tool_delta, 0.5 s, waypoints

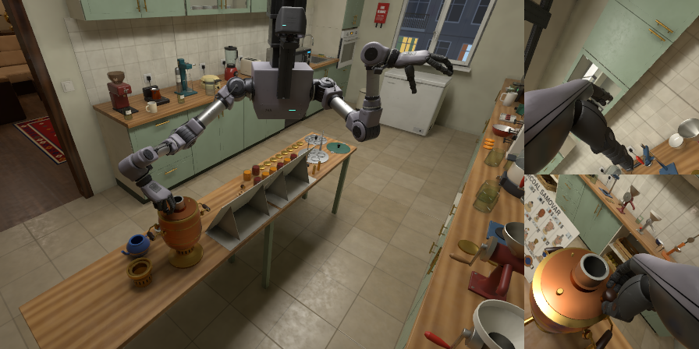R -376 785 898, 0 100 -1, 95 0 -31, 25, tips 15 31 124, 23 71 125, 5 70 125, -11 40 66, -27 38 60. L 587 249 981, 69 69 -21, -56 70 45, 96, tips 15 12 123, 26 -105 124, 5 -106 125, -16 -106 122, -40 -102 103. Base. Camera 1117, 2 55 83, 100 -4 0

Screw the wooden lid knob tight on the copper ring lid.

R502501501501500602479t501513496i500492499m500491497r500500495l500500497 L500500500500500500500 B500500500
